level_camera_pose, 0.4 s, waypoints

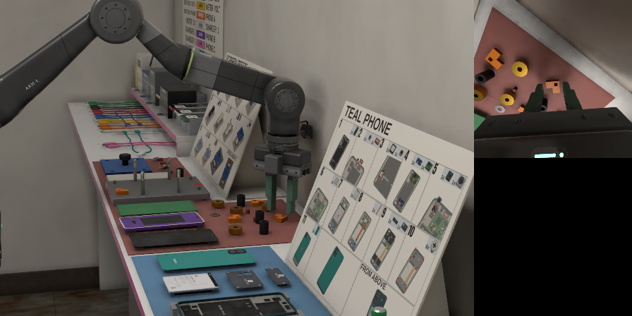R 97 468 1552, 0 100 0, 82 0 -57, 35. Base. Camera 498, 0 23 97, 100 -1 0
R524617638500600500582500443035 B500500500

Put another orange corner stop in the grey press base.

R524621638
